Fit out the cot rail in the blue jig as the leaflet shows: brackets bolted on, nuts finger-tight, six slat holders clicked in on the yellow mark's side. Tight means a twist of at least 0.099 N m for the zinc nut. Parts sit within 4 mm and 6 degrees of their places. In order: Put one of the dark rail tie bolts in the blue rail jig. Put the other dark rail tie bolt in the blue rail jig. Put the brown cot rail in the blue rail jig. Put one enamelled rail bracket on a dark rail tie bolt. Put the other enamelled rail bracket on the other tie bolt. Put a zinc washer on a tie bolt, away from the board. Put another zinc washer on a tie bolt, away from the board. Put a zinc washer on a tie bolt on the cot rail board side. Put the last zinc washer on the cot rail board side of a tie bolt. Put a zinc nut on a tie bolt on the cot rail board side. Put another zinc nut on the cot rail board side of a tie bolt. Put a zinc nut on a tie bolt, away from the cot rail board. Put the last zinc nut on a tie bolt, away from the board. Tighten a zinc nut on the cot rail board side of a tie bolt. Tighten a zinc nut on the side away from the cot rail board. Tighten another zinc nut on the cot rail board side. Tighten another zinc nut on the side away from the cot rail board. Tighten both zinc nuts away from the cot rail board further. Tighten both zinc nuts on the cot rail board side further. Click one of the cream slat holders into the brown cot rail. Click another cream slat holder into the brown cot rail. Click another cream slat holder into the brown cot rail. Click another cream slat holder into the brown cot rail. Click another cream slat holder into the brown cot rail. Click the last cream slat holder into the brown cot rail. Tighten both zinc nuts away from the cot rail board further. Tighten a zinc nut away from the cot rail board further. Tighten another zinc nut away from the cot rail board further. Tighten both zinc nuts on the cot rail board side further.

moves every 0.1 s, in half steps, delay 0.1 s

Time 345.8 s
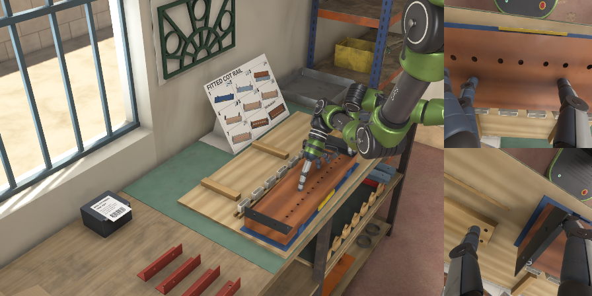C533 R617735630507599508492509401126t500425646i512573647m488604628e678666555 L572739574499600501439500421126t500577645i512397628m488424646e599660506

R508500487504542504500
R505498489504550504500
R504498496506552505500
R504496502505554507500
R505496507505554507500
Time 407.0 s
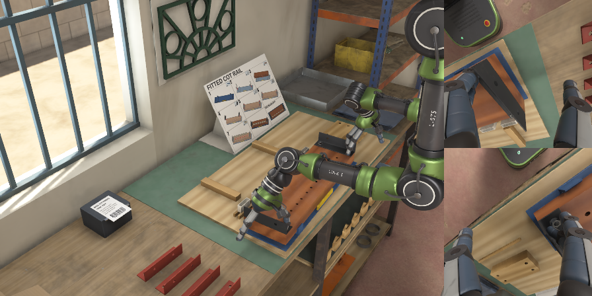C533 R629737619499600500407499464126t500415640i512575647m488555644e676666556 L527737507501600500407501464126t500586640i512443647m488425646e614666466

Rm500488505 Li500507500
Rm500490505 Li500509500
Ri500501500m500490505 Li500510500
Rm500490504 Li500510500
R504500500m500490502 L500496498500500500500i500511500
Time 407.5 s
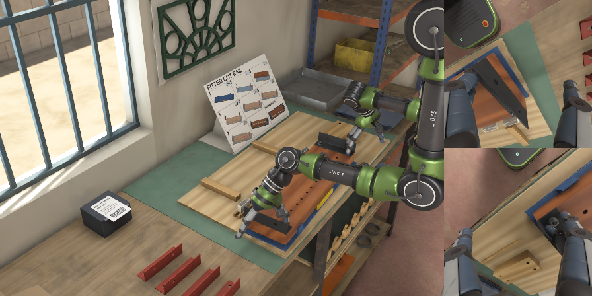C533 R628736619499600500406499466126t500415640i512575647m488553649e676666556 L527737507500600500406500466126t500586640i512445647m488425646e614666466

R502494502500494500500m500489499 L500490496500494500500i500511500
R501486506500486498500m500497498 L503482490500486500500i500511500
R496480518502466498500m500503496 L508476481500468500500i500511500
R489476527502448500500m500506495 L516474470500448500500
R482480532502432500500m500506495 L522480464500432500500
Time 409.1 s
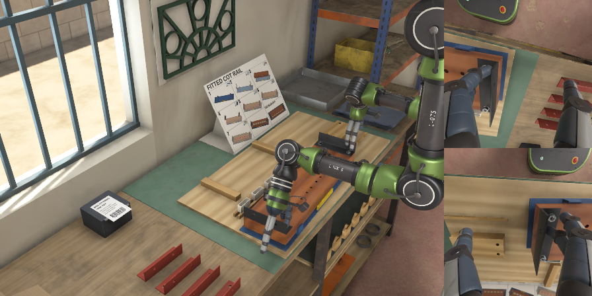C533 R622732628500600500450500414126t500415640i512575646m488553646e677666555 L534732499500600500450500414126t500586640i512450647m488428647e614666466

Li500492501m500508501
Li500491500m500509501
Li500491500m500509500
Li500491499m500508500
Li500491499m500507499
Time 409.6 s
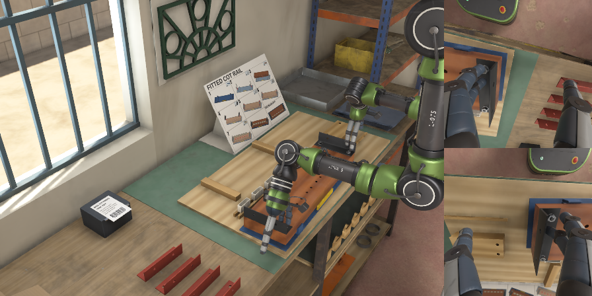C533 R622732627500600500450500414126t500415640i512575646m488553646e677666555 L534732499500600500450500414126t500586640i512436648m488440647e614666466

Li500491498
Li500492498
Li500494499
hold
hold
Ri500494500m500507501
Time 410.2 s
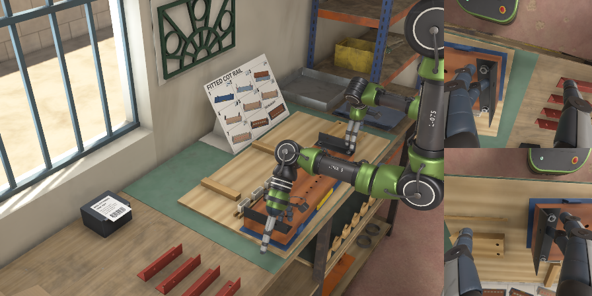C533 R622732628500600500450500414126t500415640i512575646m488553646e677666555 L534732499500600500450500414126t500586640i512423646m488446647e614666466

Ri500493501
Ri500493501m500507501
Ri500491501m500507501
Ri500491500m500507500
Ri500492500m500507500
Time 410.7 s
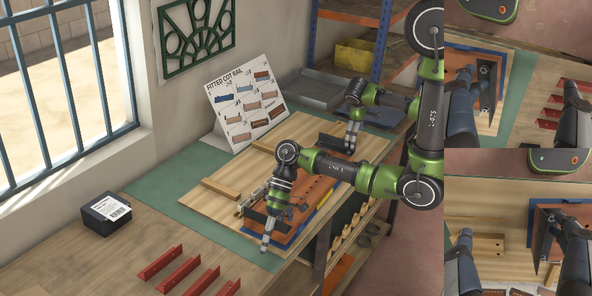C533 R622732628500600500450500414126t500415640i512565647m488563648e677666555 L534732499500600500450500414126t500586640i512423646m488446647e614666466

Ri500492499m500508499
Rm500508499
Rm500508498
Ri500498500m500505499
hold
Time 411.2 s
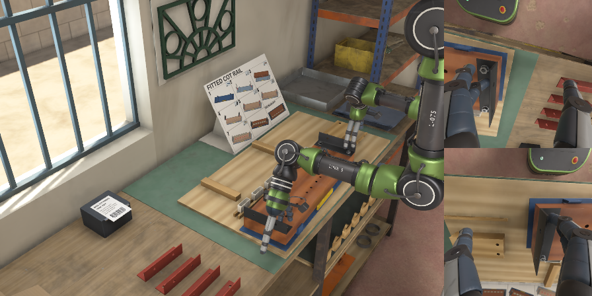C533 R622732628500600500450500414126t500415640i512555646m488574646e677666555 L534732499500600500450500414126t500586640i512423646m488446647e614666466

hold
R494504499500488502500 L508504497500488500500
R490510503500476502500 L515510496500476500500
R485514504500468500500 L519514492500468500500
R485516506500466500500 L519516492500466500500
R487520505500474500500 L515522494500474500500
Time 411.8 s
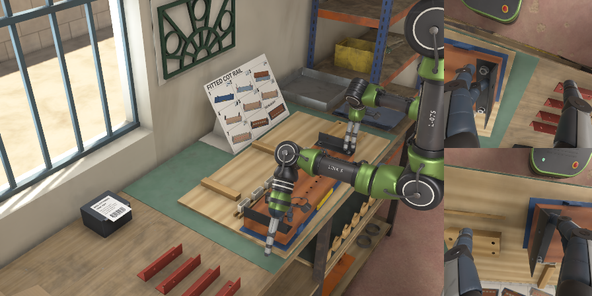C533 R620734628500600500459500409126t500415640i512554647m488576646e677666555 L536733498500600500459500409126t500586640i512423646m488446647e614666466

R492524501500484502500 L509524495500484500500
R498518500 L504518496
hold
R500504498i500501500
Lm500501501
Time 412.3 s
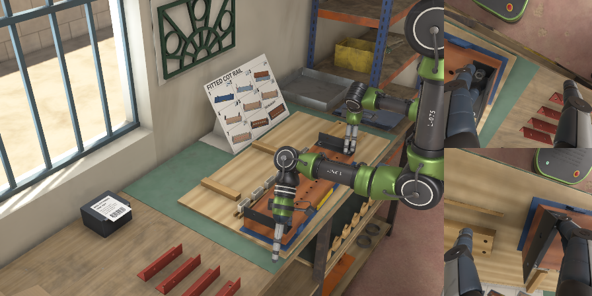C533 R618737629499600499471499404126t500415640i512554646m488576646e677666556 L538737497500600500470500404126t500586640i512423646m488445646e613666466

Lm500502502
Ri500501501
L502502500498500500500i500503500m500496502
Ri500502501 Li500505501m500496502
Li500505501
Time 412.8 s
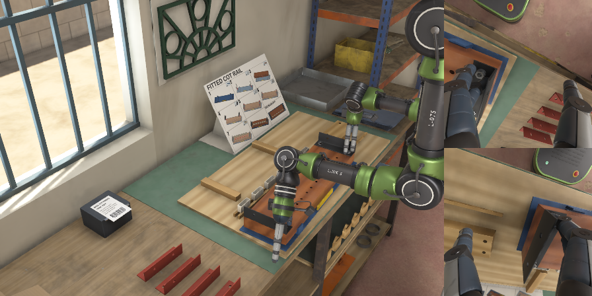C533 R618737629499600499471498404126t500415640i512554647m488576646e677666556 L538737497500600501471501404126t500586640i512425646m488445648e613666466

Li500507501m500494501
Ri500503500 Lm500490500
Ri500504500 Li500506500m500486498
Li500507500m500481495
Ri500505499 Li500509501m500475492
Li500514502m500474492
Ri500506498 L502506502i500519503m500475491
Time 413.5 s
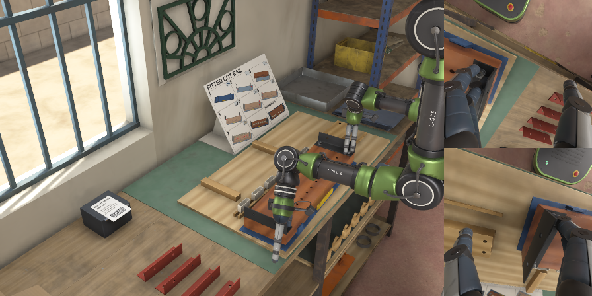C533 R618737629499600499471498404126t500415640i512554647m488576646e677666556 L538737497500600501471501404126t500586640i512431645m488442649e613666466

Li500524504m500475491
Ri500507499 Li500526503m500475491
Ri500508500
hold
Ri500511500m500495501
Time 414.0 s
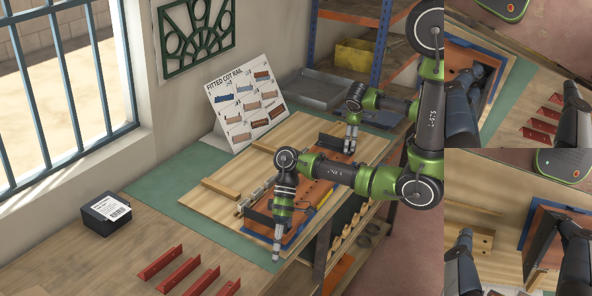C533 R618737629499600499471499404126t500415640i512554646m488576646e677666556 L538737497500600501471501404126t500586640i512436646m488442649e613666467

Ri500506501m500493501
Ri500505502
Rm500493501
Ri500507501m500491501
Ri500512499m500490501
